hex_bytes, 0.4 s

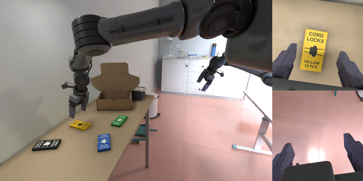R 497 376 1084, -23 90 36, -2 -37 93, 94. L -327 388 714, -29 95 13, 40 -1 92, 74. Base. Camera 478, -1 35 94, 100 2 0

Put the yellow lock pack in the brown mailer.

8008008008008008000007FD7D281080B7F181C369800800800
